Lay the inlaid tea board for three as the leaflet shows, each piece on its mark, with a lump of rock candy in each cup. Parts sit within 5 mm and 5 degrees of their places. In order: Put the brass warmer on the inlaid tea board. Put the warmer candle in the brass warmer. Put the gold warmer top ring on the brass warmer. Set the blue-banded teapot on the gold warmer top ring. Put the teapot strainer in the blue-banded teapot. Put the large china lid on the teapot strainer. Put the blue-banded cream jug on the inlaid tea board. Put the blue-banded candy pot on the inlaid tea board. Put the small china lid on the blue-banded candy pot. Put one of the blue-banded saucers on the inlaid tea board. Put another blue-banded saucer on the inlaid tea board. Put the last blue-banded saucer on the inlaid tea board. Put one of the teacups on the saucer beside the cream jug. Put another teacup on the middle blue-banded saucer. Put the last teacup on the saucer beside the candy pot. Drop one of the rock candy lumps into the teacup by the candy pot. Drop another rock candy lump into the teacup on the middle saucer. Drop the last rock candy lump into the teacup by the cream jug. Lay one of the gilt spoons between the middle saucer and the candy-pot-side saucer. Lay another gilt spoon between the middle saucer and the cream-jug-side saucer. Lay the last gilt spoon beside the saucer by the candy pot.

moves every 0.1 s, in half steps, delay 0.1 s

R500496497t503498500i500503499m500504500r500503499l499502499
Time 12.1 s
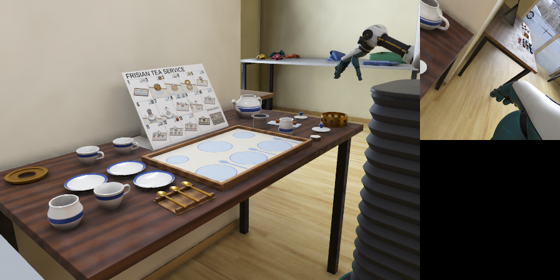C518 R661557663500600500433500574096t515488623i521606624m504606625r487607622l472604602e717536581

Rt500497499i501507497m500513497r498514494l497505497
Rm500513496r498514494l496504497
Ri501506498m500511497r499512495l497504497
Ri501506497m500507498l498505496
Ri501506497m500505499l498508494
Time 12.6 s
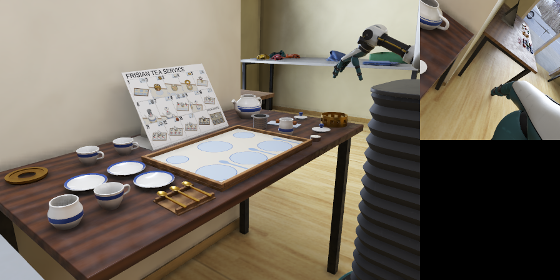C518 R661557663500600500433500574096t515485622i522612622m504621622r486622615l468609599e717536581

Ri501510495l498508493
Ri501511494
Ri501509494l499502498
Rl499503497
hold
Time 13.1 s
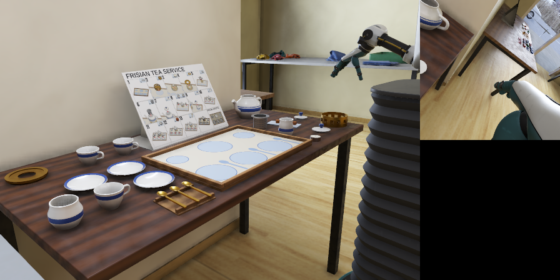C518 R661557663500600500433500574096t515485622i523624615m504625621r486623615l466617593e717536581

Ri500504497l499501499
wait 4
R499494496
R500492494
hold
hold
